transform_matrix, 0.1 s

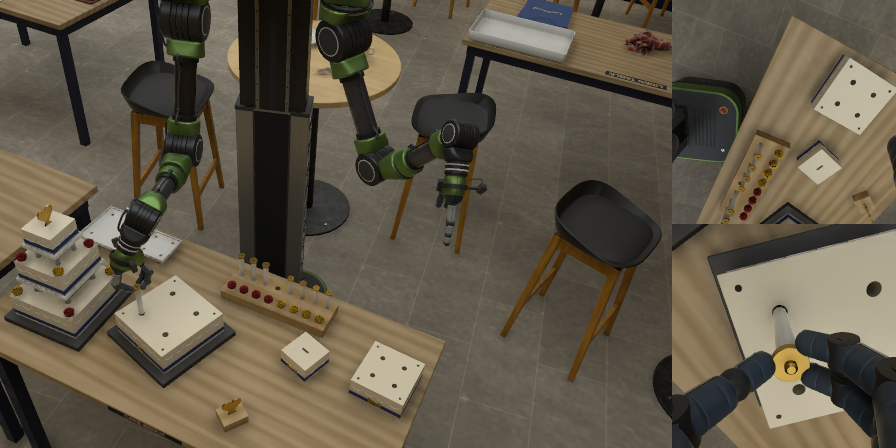R 575 -271 940, -7 4 -100, -72 69 8, 13, tips 0 -14 143, 12 15 146, -12 17 146. L 439 550 1194, 0 0 -100, 100 4 0, 126, tips 0 75 145, 12 -74 147, -12 -74 147. Base. Camera 1756 305 2293, -75 -2 -66, -10 99 7
right matrix: -0.690 -0.720 -0.073 0.575 -0.724 0.689 0.041 -0.271 0.021 0.081 -0.997 0.940; gripper: 0.013; thumb: 0.000 -0.014 0.143; index: 0.012 0.015 0.146; middle: -0.012 0.017 0.146
left matrix: -0.041 0.999 0.000 0.439 0.999 0.041 -0.003 0.550 -0.003 0.000 -1.000 1.194; gripper: 0.126; thumb: 0.000 0.075 0.145; index: 0.012 -0.074 0.147; middle: -0.012 -0.074 0.147
base: 0.000 0.000 0.000

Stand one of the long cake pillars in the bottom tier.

right matrix: -0.690 -0.721 -0.067 0.575 -0.724 0.688 0.044 -0.271 0.014 0.079 -0.997 0.932; gripper: 0.000; thumb: 0.000 0.005 0.134; index: 0.012 0.000 0.140; middle: -0.012 -0.004 0.137
